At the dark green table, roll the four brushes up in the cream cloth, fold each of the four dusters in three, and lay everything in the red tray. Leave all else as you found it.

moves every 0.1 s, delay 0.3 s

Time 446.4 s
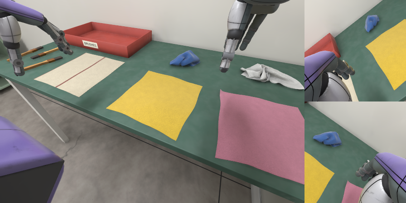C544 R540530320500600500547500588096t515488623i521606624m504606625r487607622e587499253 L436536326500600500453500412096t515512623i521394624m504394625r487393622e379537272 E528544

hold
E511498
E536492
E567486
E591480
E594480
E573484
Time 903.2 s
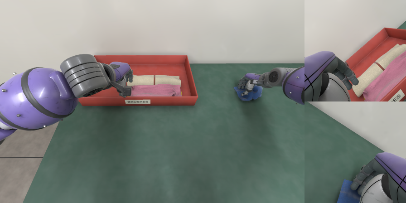C554 R618633366500600500512500599034t515523624i521571625m504571625r488571621e605549278 L476590334503598517480517404050t515486624i521421625m504421625r487421622e401567275 E500554

R500503499m501501501
hold
Rt500501500i500498500m500499501r500498500
Rt500504500i500495500m500496500r500495500
Rm500495500r500495500
Rt500504500i500495500m500496500r500495500
Rt500504500i500495500m500496500r500495500
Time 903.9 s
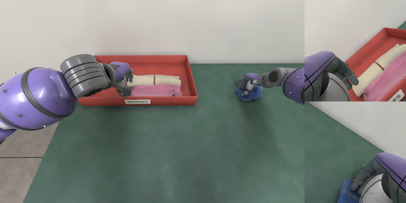C554 R618633366500600500512500599031t515524624i521569625m504570625r488569622e605549278 L476590334503598517480517404050t515486624i521421625m504421625r487421622e401567275 E500554

R500504499t500505500i500495500m500496501r500495500
Rt500505500i500495500m500496501r500495500
Rt500505500i500495500m500496501r500495500
R499504499t500506500i500495500m500495500r500494500
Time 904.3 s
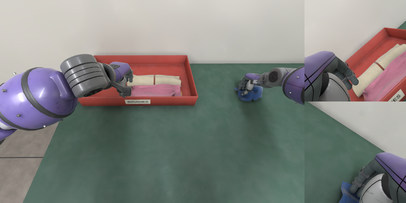C554 R618633366500600500512500599023t515527625i521564625m504564625r488564622e605549278 L476590334503598517480517404050t515486624i521421625m504421625r487421622e401567275 E500554

Rt500506500i500494500m500495500r500494500
Rt500507500i500494500m500495501r500494500
R500503499t500507499i500494499m500496500r500494500
Rt500503499i500493499m500495500r500494499
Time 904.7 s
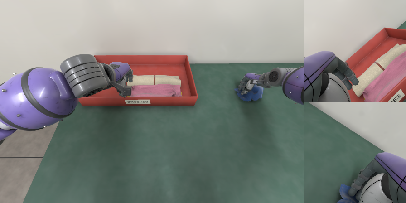C554 R618633366500600500512500599012t515531625i521558626m504558625r488557622e605549278 L476590334503598517480517404050t515486624i521421625m504421625r487421622e401567275 E500554

Ri500493499m500495500r500494499
Ri500493498m500495500
Rm500494499
Rt501511497i499495498m500498498
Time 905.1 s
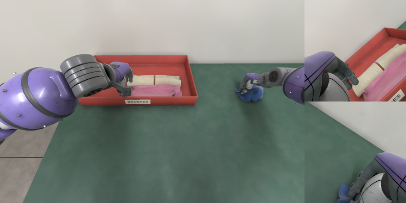C554 R618633366500600500512500599005t515532625i521552626m504552626r487549622e605549278 L476590334503599517480517404050t515486624i521421625m504421625r487421622e401567275 E500554

Rt503527491i498489495m500495497
R499504499t505539482i498481490m501492495
Rt507542479i499478489m501490495
Rm501490494
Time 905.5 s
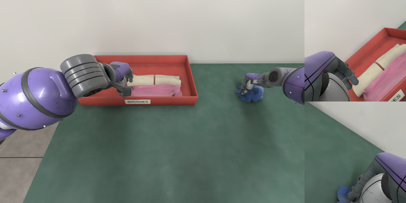C554 R618633366500600500512500599000t513533625i519548625m504549624r487547621e605549278 L476590334503598517480517404050t515486624i521421625m504421625r487421622e401567275 E500554

hold
Ri497477488m499488494
Rm497488494
hold
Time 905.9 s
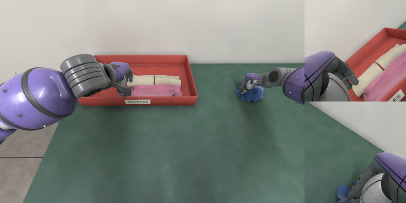C554 R618633366500600500513500599000t515536625i521548625m507550625r487547621e605549278 L476590334503598517480517404050t515486624i521421625m504421625r487421622e401567275 E500554

Rt506540479m501488494
Rt505541479
hold
hold
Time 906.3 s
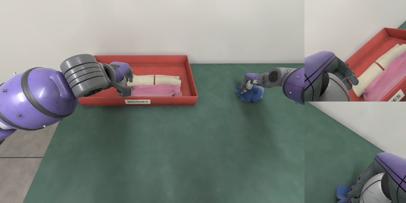C554 R618633366500600500513500599000t515536624i521548625m503547624r487547621e605549278 L476590334503598517480517404050t515486624i521421625m504421625r487421622e401567275 E500554

Ri496476487
Rt505540478
hold
R500503500
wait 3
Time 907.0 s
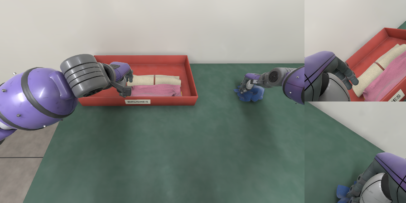C554 R618633366500600500512500599000t515537625i522549625m506548625r487547621e605549278 L476590334503598517480517404050t515486624i521421625m504421625r487421622e401567275 E500554

R499496499
R497491498
R496483497500501499500
R494478495
R492475494501502500500
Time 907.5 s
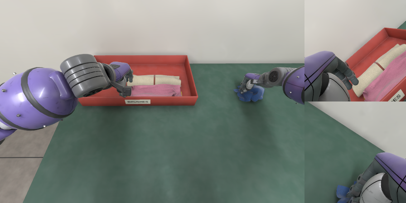C554 R618632365500600499512501599000t515537625i522549625m506549625r487547621e605548277 L476590334503599517480517404050t515486624i521421625m504421625r487421622e401567275 E500554

R491476493501503500500
R490477492501503500500
R488478492501503500500
R488480492501503500500
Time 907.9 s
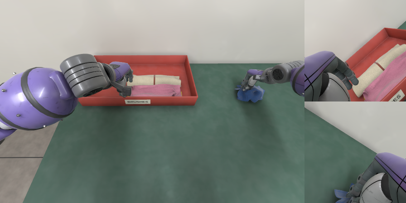C554 R615623363501600500515499599000t515537625i522549625m506549626r487547621e611539272 L476590334503598517480517404050t515486624i521421625m504421625r487421622e401567275 E500554

R489483493501503500500
R492488494501502500500
R494492496e503493496
R497496497500501500500
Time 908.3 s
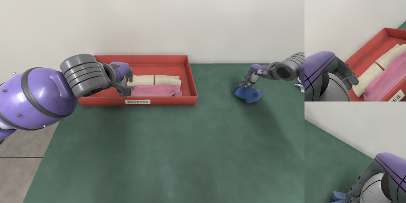C554 R610614360501600502519497598000t516537625i522549625m506549626r487547621e615535267 L476590334503598517480517404050t515486624i521421625m504421625r487421622e401567275 E500554

hold
hold
hold
hold
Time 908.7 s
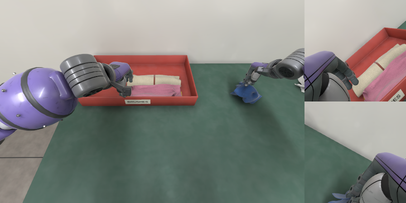C554 R608611359501600503521496598000t516537625i522549625m506549626r487547621e616533265 L476590333503599517480517404050t515486624i521421625m504421625r487421622e401567274 E500554

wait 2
R497492498501500500500
R494482494502500500500
R492470491503500500500
R490465488504500500500
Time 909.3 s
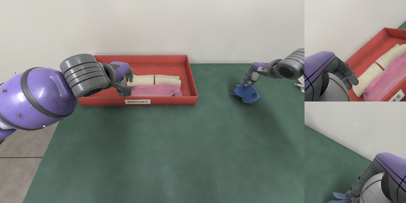C554 R608610358501600503521497598000t516537625i522549625m506549626r487547621e616533265 L476590333503598517480517404050t515486624i521421625m504421625r487421622e401567275 E500554

R487460488505500499500
R486461487505500499500
R484461488505499499500
R484462488504499500500
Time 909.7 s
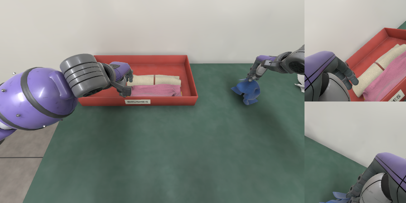C554 R604596354502600510521490597000t516537625i522549625m506549626r487547621e620530257 L476590333503599517480517404050t515486624i521421625m504421625r487421622e401567275 E500554

R483463488504499500500
R483463488505499499500
R482463488506498499500
R482463488506497499500
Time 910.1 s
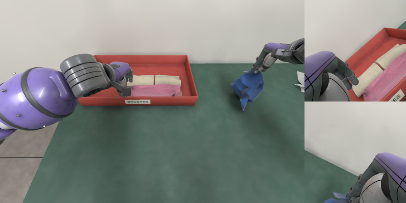C554 R598581350503599516520484597000t516537625i522549625m506549626r487547621e622528251 L476590333503599517480517404050t515486624i521421625m504421625r487421622e401567275 E500554

R481464488506497499500
R479464488506497499500
R478465488506497500500
R477466488507496500500
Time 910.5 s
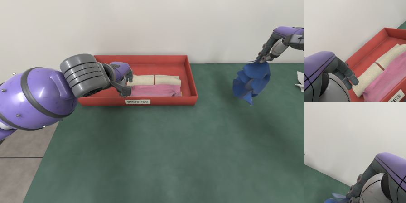C554 R590566345504597525517475595000t515537625i522549625m506549626r487547621e624526245 L476590333503599517480517404050t515486624i521421625m504421625r487421622e401567275 E500554

R476468489507496499500
R474469489507497499500
R470471490507496499500e499490508
R468474492506496499500
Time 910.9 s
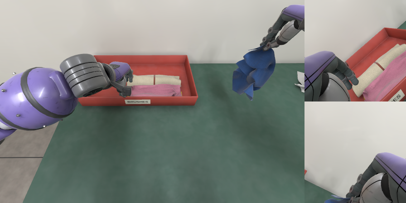C554 R580550340504594535511465593000t515537625i522549625m506549626r487547621e624525243 L476590334503599517480517404050t515486624i521421625m504421625r487421622e401567275 E500554

R465477493506496500500
R463480493506495500500
R462482494506495500500
R461483494505496500500e491486526
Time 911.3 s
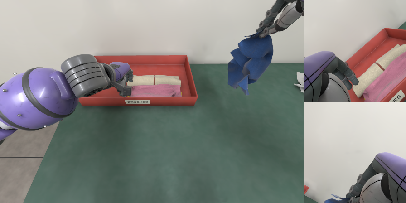C554 R567539337503590544506456590000t515537625i522549625m506548626r487547621e623521248 L476591334503599517480517404050t515486624i521421625m504421625r487421622e401567275 E500554

R460486495505496500500e488484529
R460488496505496500500e485485529
R462491497505496501500e484488529
R466492498504496501500e483488526
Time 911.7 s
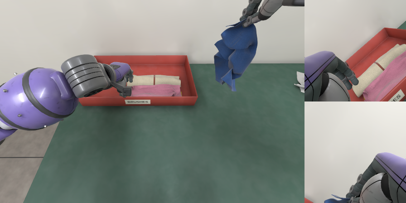C554 R550531335500586551500449586000t515537625i522549625m506548626r487547621e619516258 L476591334503598517480517404050t515486624i521421625m504421625r487421622e401567275 E500554

R473495499503497500500
R482497499502498500500
R491499499
hold
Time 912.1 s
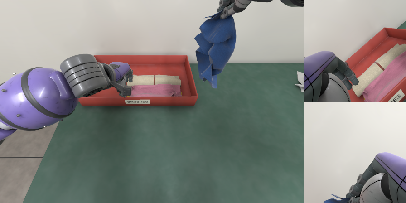C554 R536528334497583556496444583000t515537625i522549625m506548626r487547621e613511269 L476590334503598517480517404050t515486624i521421625m504421625r487421622e401567275 E500554

hold
hold
hold
hold
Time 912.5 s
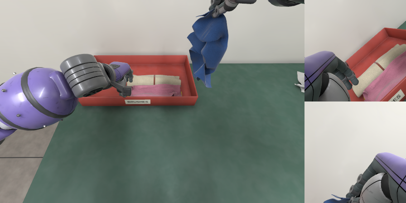C554 R534527333496582557496443582000t515537625i522549625m506548626r487547621e611510271 L476590334503598517480517404050t515486624i521421625m504421625r487421622e401567275 E500554

hold
hold
hold
hold
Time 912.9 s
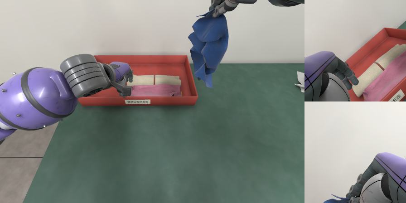C554 R534527333496582557496443582000t515537625i522549625m506548626r487547621e611510271 L476590334503599517480517404050t515486624i521421625m504421625r487421622e401567274 E500554

hold
hold
hold
hold
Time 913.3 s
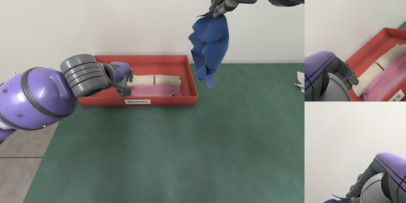C554 R534527333496582557496443582000t515537625i522549625m506548626r487547621e611510271 L476590334503599517480517404050t515486624i521421625m504421625r487421622e401567274 E500554

hold
hold
hold
hold
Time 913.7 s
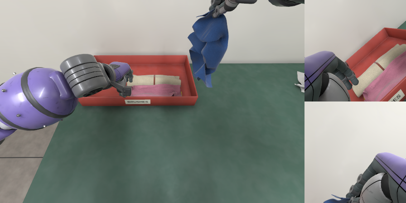C554 R534527333496582557496443582000t515537625i522549625m506548626r487547621e611510271 L476590334503599517480517404050t515486624i521421625m504421625r487421622e401567274 E500554

hold
hold
hold
hold
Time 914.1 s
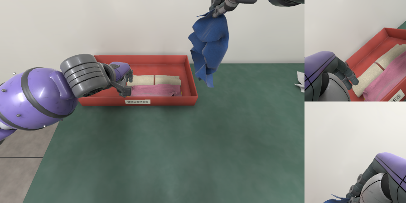C554 R534527333496582557496443582000t515537625i522549625m506548626r487547621e611510271 L476590334503599517480517404050t515486624i521421625m504421625r487421622e401567274 E500554

L501499499502504499500
L503498498504508498500
L504497497506512497500
L506496497508515495500
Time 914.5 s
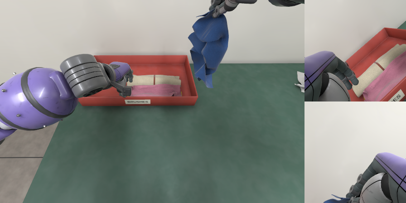C554 R534527333496582557496443582000t515537625i522549625m506548626r487547621e611510271 L476590333504598518478518404050t515486624i521421625m504421625r487421622e400567274 E500554

L506496497509516495500
L506496497509516495500
L507497497509517495500
L507497498509516495500
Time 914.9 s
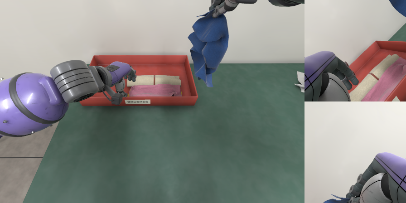C554 R534527333496582557496443582000t515537625i522549625m506548626r487547621e611510271 L478589333512596525464528411050t515486624i521421625m504421625r487421622e396566270 E500554

L507498498508516495500
L507497498508517494500
L508497499507517493500
L508498500506517492500
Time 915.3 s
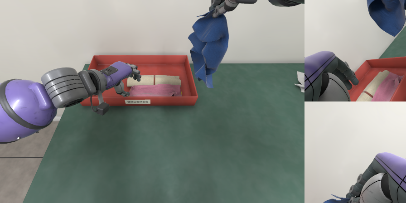C554 R534527333496582557496443582000t515537625i522549625m506548626r487547621e611510271 L482587332527590533445543428050t515486624i521421625m504421625r487421622e390562263 E500554

L509498500505517492500
L510497500505517492500e495469515
L511497499504514492500e498460522
L506498501503509494500
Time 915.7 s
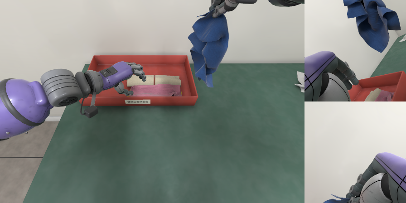C554 R534527333496582557496443582000t515537625i522549625m506548626r487547621e611510271 L486586332542585533435553446050t515486624i521421625m504421625r487421622e387559262 E500554

L506499500502508495500
L504500501502508496500e511449529
L503500502503509496500e515459526
L504500501504511495500
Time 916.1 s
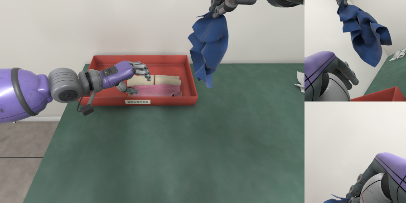C554 R534528334496582557496443582000t515537625i522549625m506548626r487547621e611510271 L490585331557577529433564462050t515486624i521421625m504421625r487421622e387539273 E500554

L505500499503511496500
L505501499502508497500
L503500499501504499500
hold
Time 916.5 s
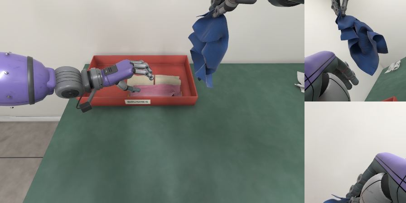C554 R534527333496582557496443582000t515537625i522549625m506548626r487547621e611510271 L492584332565572525433569474050t515486624i521421625m504421625r487421622e392528280 E500554

R500500500
hold
L500501500499500500500
R499500500500497500500 L496501501496499499500e497502497
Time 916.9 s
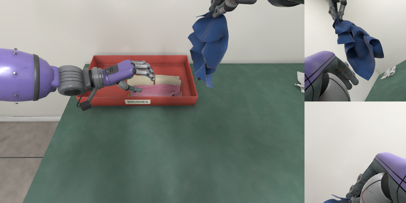C554 R534527333496582557496443582000t515537625i522549625m506548626r487547621e611510271 L493584331567571522433571478050t515486624i521421625m504421625r487421622e394526283 E500554

R498500499500493500500 L492501501493497499500e494501494
R497500499501488499500 L487502501489496500500e493500492
R497500498501485500500 L483502502486495500500e492497491
R497500498500484500500 L482502502485494500500e493496491
